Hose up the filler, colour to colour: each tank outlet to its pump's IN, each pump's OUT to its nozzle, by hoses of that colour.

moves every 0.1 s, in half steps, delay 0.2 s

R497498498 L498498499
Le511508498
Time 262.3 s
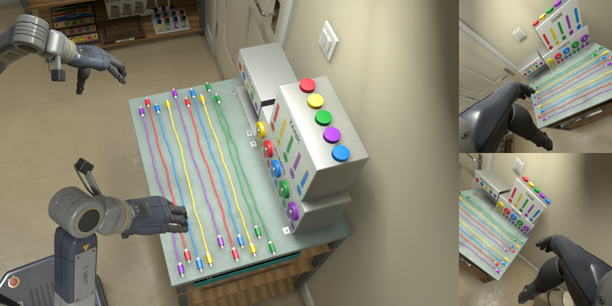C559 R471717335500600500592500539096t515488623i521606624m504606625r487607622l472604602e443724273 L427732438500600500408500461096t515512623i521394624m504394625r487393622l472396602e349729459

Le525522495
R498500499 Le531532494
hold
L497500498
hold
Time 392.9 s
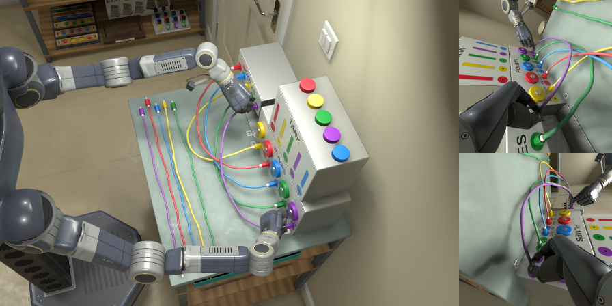C559 R560819373567571521470500595000t517538625i517555626m507545563r490543556l478541551e463786334 L530794467550584523460498592000t515464626i518453624m507455563r490457556l478458551e427772482

hold
R522502503 L525498508
R512502502 L513498504t504463483i504524486e488504511
R502500501 L502498501t503473489i503515492m500500502r500501502l500501501e485506514
R494498498 L492496498t501493496i499496499m500501507r500501503l501501503
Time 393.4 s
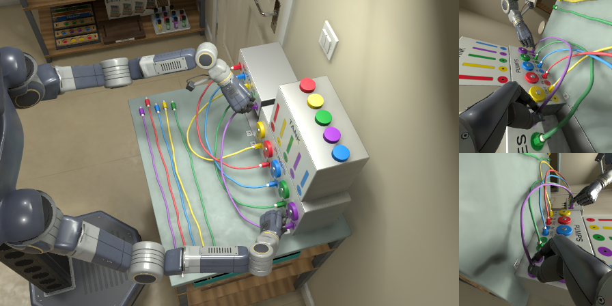C559 R560819373567571521470500595000t517538625i517555626m507545563r490543556l478541551e463786334 L530794467550583523460499592000t515464626i518453624m507455563r490457556l478458551e426772482

R494498498 L492496498t500507498i497483501m499501508r500502508l501502507
Lt501511499i498481501r500502507l500501504
Lt500512500i498482502
Lt500506501i499493501m500500502l500500502
Rt502526489i505473487r500501499 L494500500501502496500t500501500i500500501m500500502r500500502
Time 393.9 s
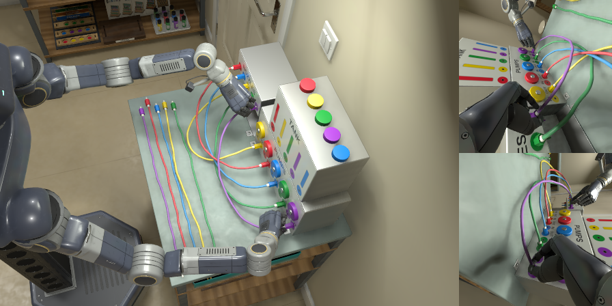C559 R559819373568570521471500596000t516538625i516555626m507545563r490543556l478541551e460790333 L530794467551583523460499592009t515470624i515436625m506456571r490459564l478460556e424774484

Rt501517494i503481493m500501499 L494500500502504494500t500499500i500502500m500500502
Ri503482493 L494500500502504492500m500500502l500500501
Rt501518493i503480492 L494500500503504490500
Rt502522491i503477490 L494500500503506490500
Rt502525490i504474488m500499501 L494500500503506490500l501501501
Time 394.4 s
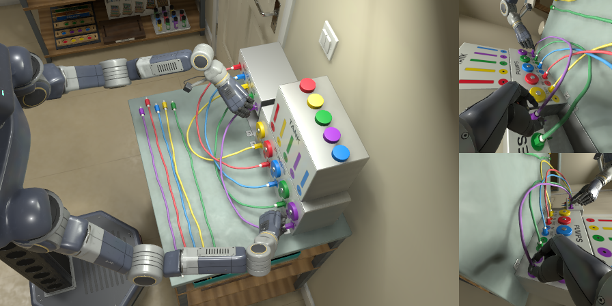C559 R559819373568570521471500596000t516538625i517556627m507546562r490544556l478542551e459790333 L529794467556580523463499593013t515473624i515433625m506457574r490460566l478460559e422776485

Rt502528488i504471486 L494500500503506490500
Rt503526489i505473488 L494502500503504490500
Rt503527488i505471486 L493500502503504490500
Rt503530486i506469484 L494500500502506492500
Rt504533484i507466482 L496500501502506492500
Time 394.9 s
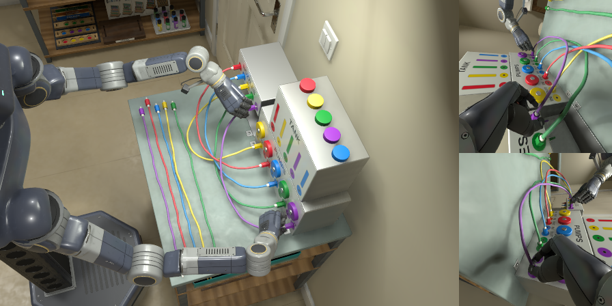C559 R559819373568570521471500596000t515538625i516555626m507545563r490544556l478542551e459790333 L528794467564574522467500595013t515473624i515433625m506457574r490460566l479461560e418780485

L496500501502504492500
hold
L496498499
L496498499
hold
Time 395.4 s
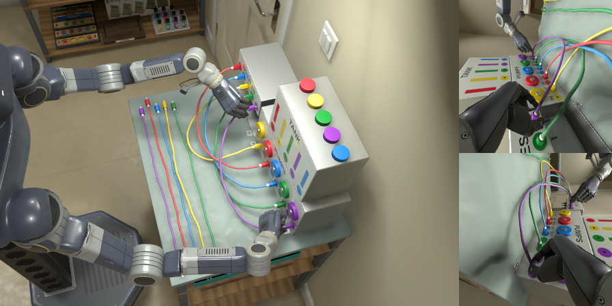C559 R559819373568570521471500596000t515538625i516555626m507545563r490544556l478542551e459790333 L528795467569570521471500596013t515473624i515433625m506457574r490460566l479461560e416783485

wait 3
L503498499
L507498498t500497500i500504500
Lt500496500i500505500
Lt500496500i500505500
Lt500496500i501505500
Lt500497500i501505500
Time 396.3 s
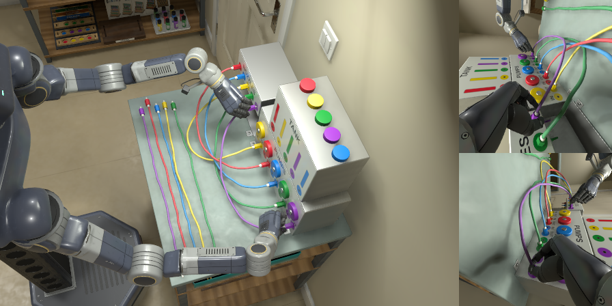C559 R559819373568570521471500596000t515538625i516555626m507545563r490544556l478542551e459790333 L529795467568570521471500596009t515471624i515436626m506457574r490460566l479461560e417782484

Lt500497500i501505500
Lt499496500i500505500
Li500506500
Lt500496500i500500499
Lt500495500
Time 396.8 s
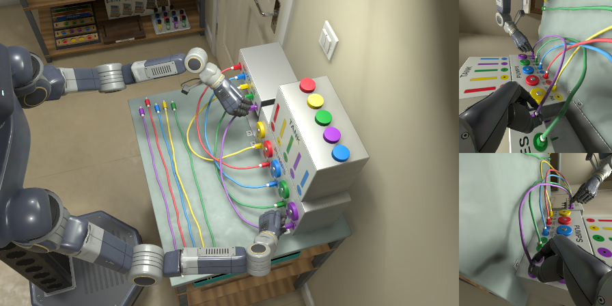C559 R559819373568570521471500596000t515538625i516555626m507545563r490544556l478542551e459790333 L529795467568570521471500596001t515466624i516443626m506457574r490460566l479461560e417782484

Lt500496499i501508498r500500499
Lt501491496i502515496m500500497r500500497l500499498
Lt501486494i503520493l500500497
Lt501483494i503519493m500500497r500500497l501500497
Lm500500497r500500497l501500497
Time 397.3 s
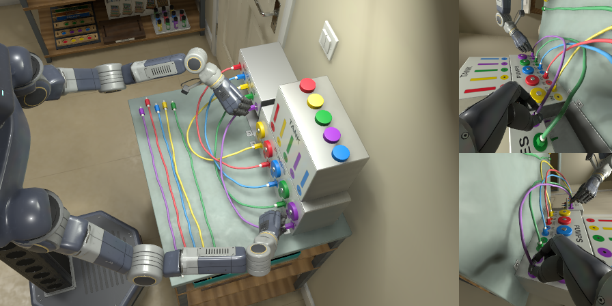C559 R559819373568570521471500596000t515538625i516555626m507545563r490544556l478542551e459790333 L529795467568570521471500596000t515465625i516445626m506457574r490460565l479461559e417782484

Lm500500497
Lm500500497r500500497l500500498
Lm500500497l500500498
Lm500500497r499500497l500500498
hold
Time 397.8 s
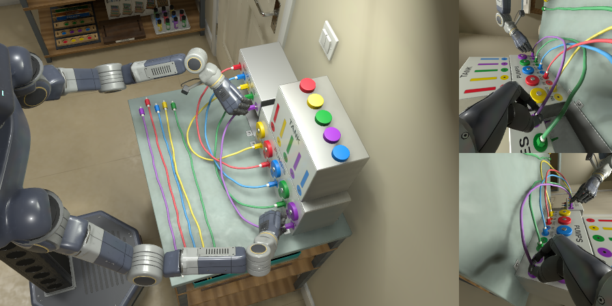C559 R559819373568570521471500596000t515538625i516555626m507545563r490544556l478542551e459790333 L529795467568570521471500596000t516466625i517447626m506456568r491460560l479461554e417782484

Lm500500497r500499498l500499498
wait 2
L505496504t502474490i505525488m500499499r499499499l500499499
L510494507t503468486i506530484
L517492512501500498500t503468485i506531483r499499499
L525492514t503468485r500498499l500499500
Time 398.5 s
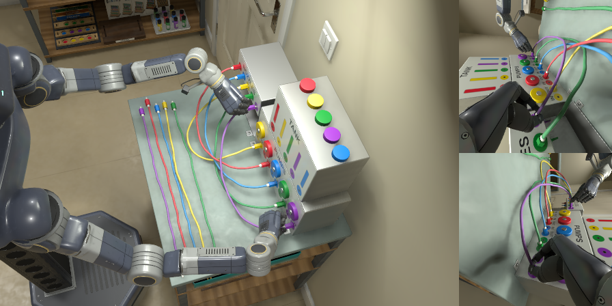C559 R559819373568570521471500596000t515538625i516555626m507545563r490544556l478542551e459790333 L529795467568570521471500596000t516466625i517448626m506456564r490459557l479460552e417782484

L529494515
L529496515
hold
hold
hold
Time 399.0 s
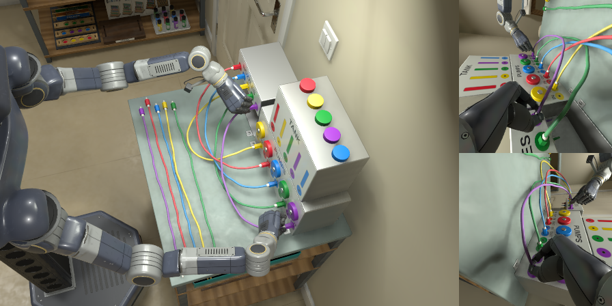C559 R559819373569570521471500596000t515539625i516555626m507545563r490544556l478542551e460790333 L531794467568571520472500596000t518464624i518448626m506455563r490457556l478458551e420779484

hold
hold
R496500501t504529486i506470484r500499501l500500501 L515496511
R496498501t502514494i503484493m500498503r500498503l501499503 L506496506t501469486
Rt501497499i500502498m500500506r500499505l501498506 L499498502t500477491i503521489m500500502r500501502l500501501
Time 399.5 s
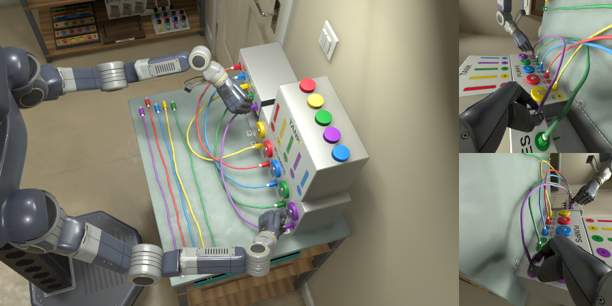C559 R559819373569570521471500596000t515539625i516555626m507545563r490544556l478542551e460789334 L531794467568571520472500596000t518464624i518448626m506455563r490457556l478458551e420779484

Rt500491500i499508499m500499507r500498505l501498507 L492498498t498493497i500503497m500501507r500501503l501503503
R494496498t501491500i499508499r500499503 L492496498t498504500i498490500m500501509r500502508l501502505
R494494498t500493500i499507500m499500502r500500502 L495496496t498506500i498489499m500501504r500502507
R489486496t500498500i499502500m499500502r500500502l501500502 Lt499507501i498489500m500500502l500500503
R481474494m500500502r500500502 L494494498i499495500m500500502r500501503
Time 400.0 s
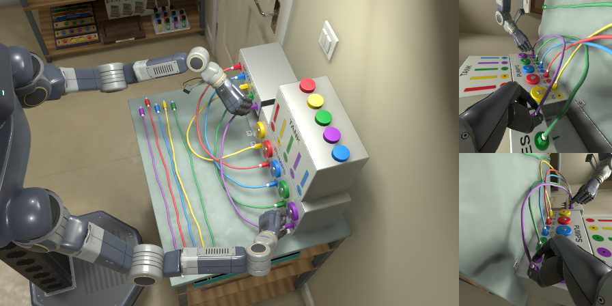C559 R559819373568570521471500596006t515532624i515562625m507543570r490541562l478539558e459790333 L531794467569570521471500596000t516465624i517445625m506457570r490458560l479460554e418781484

R467466492500506500500i500499500m500500502r500500502 L488484498t500501500r500500502l500500502
R453462489501514498500m500500502r500500502e458536487 L477472495500498500500i500501501m500500502
R440468485499524497500 L452468493499490497500i500501500m500500502l500500502
R430474482499530497500r500499501 L429470492497482495500e451532514
R428476483501532498500 L414478494497472495500l501500501
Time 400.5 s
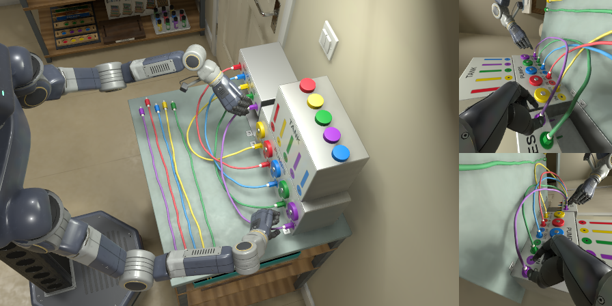C559 R551811370570570516478500598009t515530624i515564625m506543573r490541565l479539560e453796331 L527790466569569522469500595009t515471624i515435626m506457573r490460566l478460558e417781485

R430474484501532496500i500501500 L406486493497466495500
R432476483501532496500t501508498i501493498r500500499l500500499 L406488493496466492500
R434480483501532498500t500501500i500499500r500500501 L409488494494466492500
R440486485498532499500t501510497i501491497m500500499r500500499l500500499 L415492496494464492500t500493498i501507498m500500499r500500499
R449492488499532497500t502518493i503483493m500500497r500500497l500500497 L422498496496464492500t500499500i500501500m500499500r500501500
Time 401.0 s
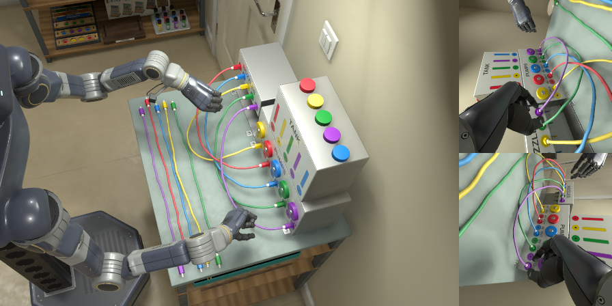C559 R532805365573568494509500600004t515533623i516561624m506543574r490540565l479539560e433808333 L503785465564566539444506583009t515470624i515436625m506457574r490460566l479460559e400795484

R459498491499532497500t500502500i500498500m500501500r500501500l501500500 L431504499495464494500t500491498i501509498m500500499r500500499l500500499
R466504495498532499500t501505499i501496499m500500499r500501499l500500499 L442512503495464494500t502482494i503517494m500500497r500500497l500500497
R473508498500532500500t499490503i498509503m500500502r500500502l500500502 L453520508495464494500t500498500i500502500m499500500r500499500l500501500
R477510499500532500500m500500502 L463526511497464495500t499509503i498491503m500500501r500500501l500500501
R480512498498534499500 L469532513499462497500t499510503i498490503m500500502l500500502
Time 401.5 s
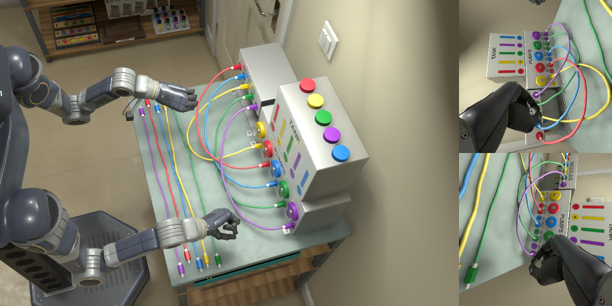C559 R520804361569567471539500592000t516541622i517554622m506544572r490541564l479539558e418813337 L484786466553564555421514559000t516459621i517448622m506457572r490460564l479460558e386808469

R480512498498534499500 L470534514498462499500
R480512498499532497500 L470536516498464499500
R480512498499532497500 L467540517499464502500
R478512497498532499500 L465542518500464506500
R478512497498534499500 L464542520501464509500
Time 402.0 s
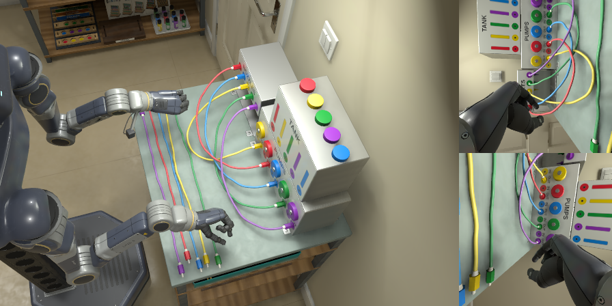C559 R514808360558566453563500578006t515531624i515562625m506544574r490540566l479539560e411814339 L475794470535565568407518531006t515469624i515438625m506456574r490460566l478461559e376813452

R480512498500534500500 L464546522501464509500
R480512498500532500500 L461548523503466511500
R480512498498532499500 L461548523502466513500
R482514498498532499500 L463546524502466513500
R487516496499532497500 L471548526501466511500
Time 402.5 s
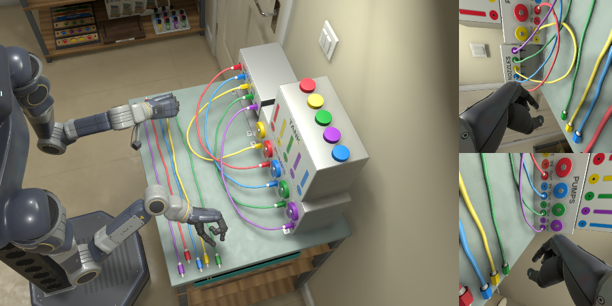C559 R508812359540565435585501553007t515531624i515562625m506544574r490540566l479539560e410814340 L463808477502566575400509495007t515469625i515438625m506456574r490460566l478461559e371814445

R493522496501530498500 L483548526501468509500
R504530495500528500500 L517540526500478506500
R513536494500526500500 L548530526501490504500
R514534494500520500500 L552520521e553486557
R512526495500512500500 L538512512
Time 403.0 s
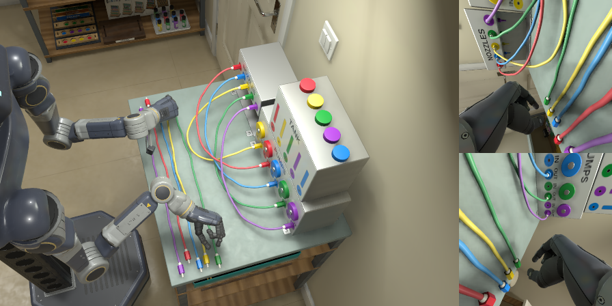C559 R506818357520564426597500526007t515531624i515562625m506544574r490540566l479539560e416813341 L461820484477564573405501469007t515469625i515438625m506456574r490460566l478461559e375814449

R505512497500506500500 L518504504
L503500499
R496498499 L498498499
hold
hold
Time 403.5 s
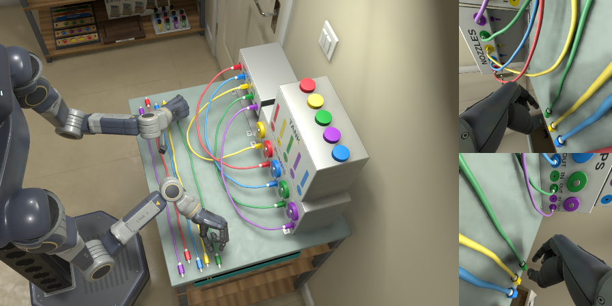C559 R508823357514564425598500518007t515531624i515562625m506544574r490540566l479539560e419813342 L468823486476564573405500469007t515469625i515438625m506456574r490460566l478461559e383812458

hold
hold
hold
R499508497 L496508501
R501518496500498500500 L496518505
R502522492 L496524507
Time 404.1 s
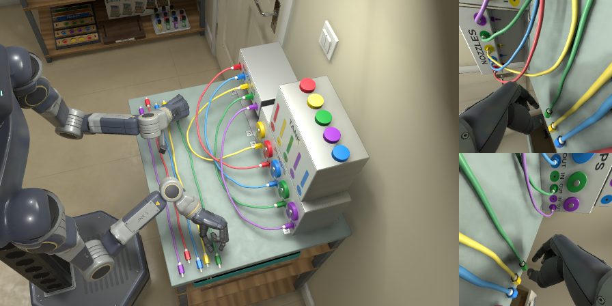C559 R508823357514564425598500518007t515531624i515562625m506544574r490540566l479539560e419813342 L468823486476564573405500469007t515469625i515438625m506456574r490460566l478461559e383812458

R502524492 L496524507
R502522494 L496522505
R499518496t500504500i500498500 L497518503t500495500i500504500
R499512497i500497500 L497512501t500494500i500505500
R501508498t500504500 L497508501t500494500i501505500
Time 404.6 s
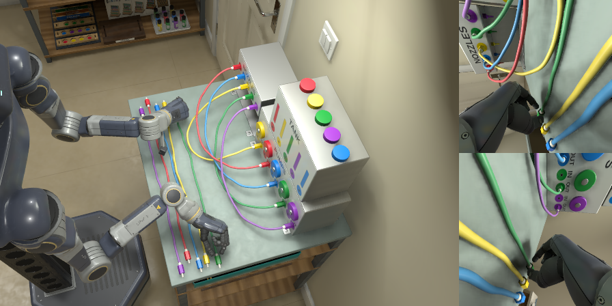C559 R509829356515564425598500519007t515531624i515562625m506544574r490540566l479539560e417813341 L468829488476564573405500469007t515469625i515438625m506456574r490460566l478461559e380812455

R500504500t500504500i500497500 L498504499t500499500i500501500
Rt500499500i500497500 Lt501493498i501507498m500500499r500500499l500500499
Rt501504499i501496499m500500499 Lt501489497i502511497m500500497r500500497l500500498
Rt501510497i501491497m500500497r500500497l501500498 Lt501489496i502512496l501500497
R498504499t502516495i503487495 Lt501489496i502513496m500500497r500500497
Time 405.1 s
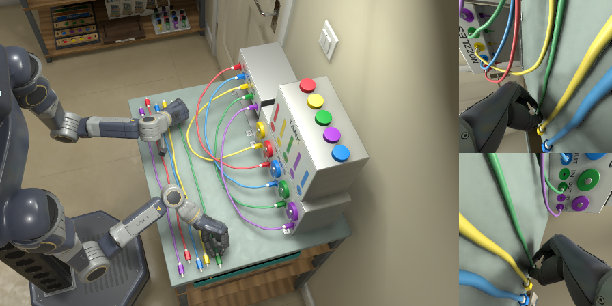C559 R509830355515564425598500519002t515535624i516559625m506544574r490540566l479539560e417813341 L468830488476564573405500469000t515464625i516441626m506456574r490460566l478461559e380813455

Rt502515495i503486495m500500497r500500497l501500497 Lt501487496i502514495m500500497r500500497l501499498
Rm500500497r500500497l501500497 Li502514495m500500497r500500497l500500498
Ri502486495m500500497r500500497 Lt502485495i503515494m500500497r500500497l500500498
R496502499t501514495m500500497r500500497l500500498 Lt502484494i503517494m500500497r500500497l500500498
R494488498m500500497r500500497l500500498 L496490499
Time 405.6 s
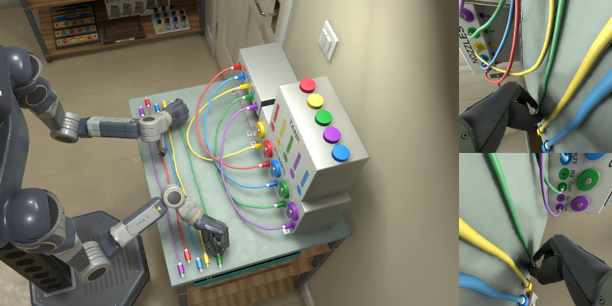C559 R509830355515564425598499519000t516538624i517557625m506544571r490540563l479539557e417813341 L468830488477564573405500469000t515462624i516443626m506456570r490460561l479460556e380813455

R489470496 L492476498m500500497r500499498l500499498
R480444496500496500500t501510497i501491497m500500497r500501498l500501498 L489454496500502500500t501486495i502514495m500500497
R470432495500490500500t500506498i500495498m500500497 L482440492t500490497i501509497m500500497r500499498l500499498
R463438492500480500500 L469436486500508500500t500492497i501508497m500499498r499499499l500499499
R458450493500470500500m500501499r499501499l500501499 L461438477500518500500m500499500r499498500
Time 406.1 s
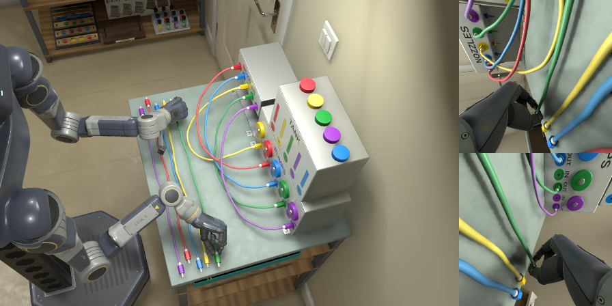C559 R507824355516564425598500520000t515538624i517557625m507544566r491540558l479539553e416813341 L467826488477564573405500470000t515463624i516444626m506456565r490459558l478459552e380813455

R470458501500464500500r499502499 L474444469498524499500
R490464512500464500500 L498448466498528499500m500500501
R508468519500464500500r500501500 L517454466499530502500
R515470524501464503500 L525456466499532502500
R515468524501464503500t501507498i501493498 L526454464498532499500l501500501e530492537
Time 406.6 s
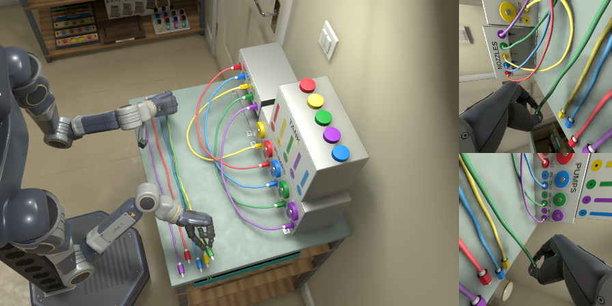C559 R500810356536565432589500546000t515537624i516558625m507545564r490542557l478541552e406814339 L461809481490565575401500487000t515463624i516444626m507455564r490457557l478458551e375813450

R514468521502464501500t501509497i502491497 L526454464498532499500e535488543
R514468521502464501500t501510497i502490497m500500499r500500499l500501500 L526454464498530499500
R514468523502464501500t501512496i502488496 L525456466498530499500
R516468522502464501500t501513495i502487495r500501499l500501499 L528462471498532499500
R518470523502462501500t501515495i502486495 L531468474497532501500
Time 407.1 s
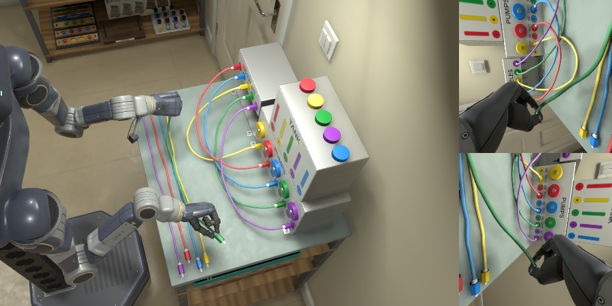C559 R506802363555566449568501574000t515537624i517557625m507545564r490543557l478541552e409814339 L470797472513566574401500517000t515463624i516444626m507455564r490457557l479458552e384811460

R520476523502462501500t501513495i502487495 L532472479498532499500
R521486526501464503500t501515495i502486495 L535478484498532499500t501490497
R526500529501464503500t501512496i502488496 L536480486498530499500t501488497i502511497m500500499r500500499l500500499
R532512531501464503500t501514495i502487495 L538484487500530500500t501490497i502509497
R538520533501464503500t501515494i502486494 L538484487500532500500t501489497i502511497
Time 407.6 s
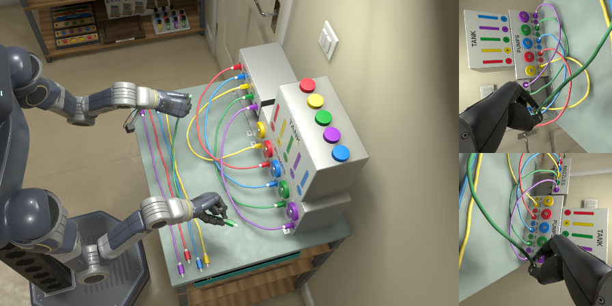C559 R512796370568567471538500592000t516538624i517557625m507545563r490543556l478542551e420813339 L480789465534567566411500546000t515463624i516444626m507455564r490457557l479458552e392806468

R539526536501462503500t501513496i501488496 L538484487500532500500t500490497i501509497
R541530536501462503500t500508498i500493498 L537484489501532498500t500488496i501511496
R541530536502464501500t500510497i500491497 L535484488501532498500t500489497i501509497
R540530538502464501500t501512496i502489496 L535484488498532499500t501488496i502511496
R542534539499466502500t501511497i502490497 L537484489498530499500t501490497i502509497
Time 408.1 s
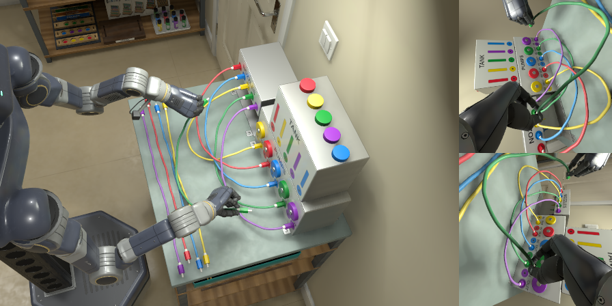C559 R523802381572569497504501600000t515537624i516557625m507545563r490543556l478542551e430810338 L492785461552567554428499570000t515463625i516444626m507455563r490457557l478458551e398801475

R544542539499472502500t501509497i502492497 L537484489500530500500t501488496i502511496
R544548541500478500500t501510497i501490497 L537484489500532500500t500490497i501509497m500500499r500499499
R542546539500484500500t501512496i502488496 L533484488498528499500r500500499
R540540534500490500500t501514495i502486495 L526486490498524499500t501488496i502511496
R535526522t501516494i502485494 L519488493501518498500t501490497i502509497
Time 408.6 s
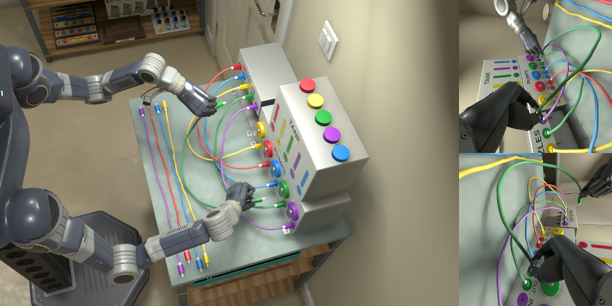C559 R536813393569570517476500597000t516538624i517557625m507545563r490543556l478542551e443804338 L503781457565567536452499588000t515463625i516444626m507455563r490457556l478458551e405793482

R529512514503498499500i502484494 L514492496501512498500m500500501
R517502505t501514495i502487495 L506496495500506500500t500491497r500500501
R504498501500500500500t500509497i501492497 Li501509497l500500501
Rt500508498i500493498 Lm500500501
Rm500500501r500499501l501499501
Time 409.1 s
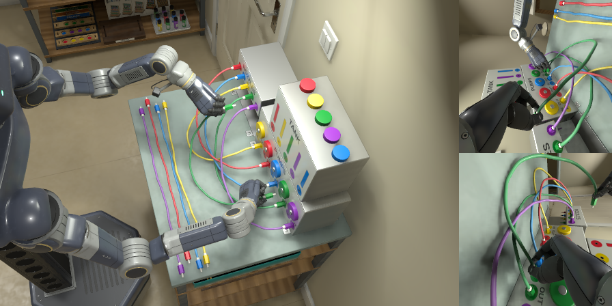C559 R545820399568570521471500596000t516538624i517556625m507545563r490543556l478542551e450799340 L509778455570567526466500594000t516463625i517444626m507455563r490457556l478458551e409789484

hold
hold
hold
R504500501 L498498499
R512500502
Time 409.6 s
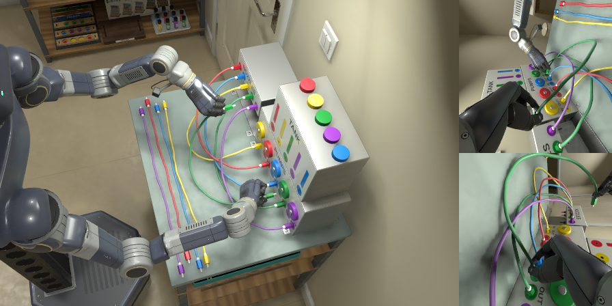C559 R545819399568570521471500596000t515537625i516557626m507545564r490542557l479541552e450799340 L509778455570567526466500594000t515463625i516444626m507455564r490457557l478458552e409789484

R514500502
R511500504
R513498504
R513498504
R510496501t500510497i501491497
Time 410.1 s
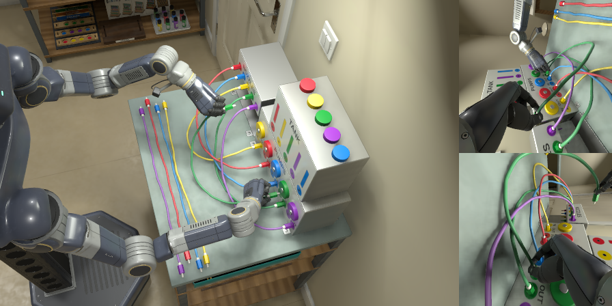C559 R548820400568570521471500596000t515537625i516557626m507545564r490542557l479541552e453797341 L509778455570567526465500594000t515463625i516444626m507455564r490457557l478458552e409789484

Rt500511496i501489496
R506498500t500513496i502488496r500501499
Rt500514495i502486495m500500499
Rt501516494i503485494l500501499
Rt501517494i503483494
